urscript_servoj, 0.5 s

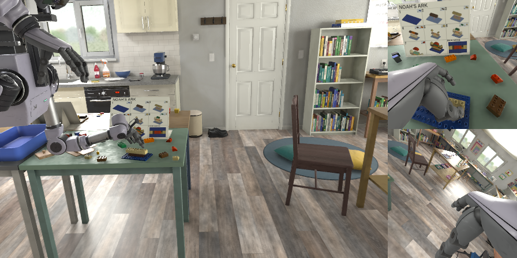R joints 53 99 123 -74 98 -147, 278 -354 565, 0 0 -100, 100 0 0, 96, tips 15 -12 123, 26 105 124, 5 106 125, -16 106 122, -40 102 103. L joints -4 0 106 -34 -79 104, 453 370 75, 50 -6 -86, 6 -99 10, 34, tips 15 -12 124, 23 -80 125, 5 -44 74, -11 -41 66, -27 -38 59. Torso joints 737. Base. Camera 505 -1207 668, 15 94 -31, 98 -17 -3
servoj([0.9201, 1.7232, 2.1509, -1.2948, 1.7179, -2.5627]) # right
rq_move(0) # right
set_thumb([0.015, -0.012, 0.123]) # right
set_index([0.026, 0.105, 0.124]) # right
set_middle([0.005, 0.106, 0.125]) # right
set_ring([-0.016, 0.106, 0.122]) # right
set_little([-0.040, 0.102, 0.103]) # right
servoj([-0.0624, 0.0037, 1.8560, -0.5918, -1.3834, 1.8203]) # left
rq_move(164) # left
set_thumb([0.015, -0.012, 0.124]) # left
set_index([0.023, -0.080, 0.125]) # left
set_middle([0.005, -0.044, 0.074]) # left
set_ring([-0.011, -0.041, 0.066]) # left
set_little([-0.027, -0.038, 0.059]) # left
set_torso([0.737])
set_base([0.000, 0.000, 0.0000])

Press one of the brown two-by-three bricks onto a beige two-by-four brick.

servoj([0.9205, 1.7220, 2.1505, -1.2948, 1.7189, -2.5623]) # right
servoj([0.1650, -0.1266, 1.4990, -0.8652, -1.4226, 2.2287]) # left
rq_move(163) # left
set_thumb([0.014, -0.012, 0.124]) # left
set_ring([-0.012, -0.041, 0.065]) # left
set_little([-0.027, -0.038, 0.060]) # left
set_base([0.000, 0.000, 0.0001])
